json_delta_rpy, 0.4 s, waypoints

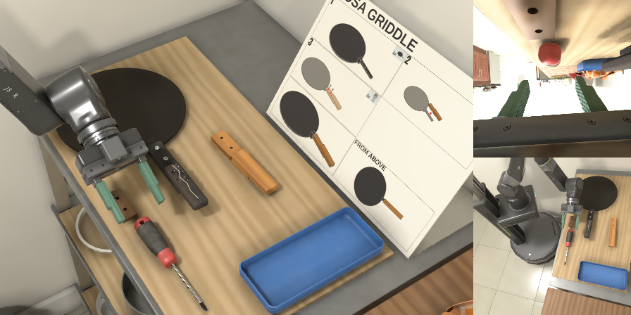R 344 -355 74, -37 -81 -45, 91 -42 0, 64. Camera -215 -880 996, 58 35 -73, 52 -86 0

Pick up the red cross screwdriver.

{"arm": {"position": {"x": -13.4, "y": -32.0, "z": -45.8}, "rotation": {"roll": 0.0, "pitch": 0.1, "yaw": 0.5}}}
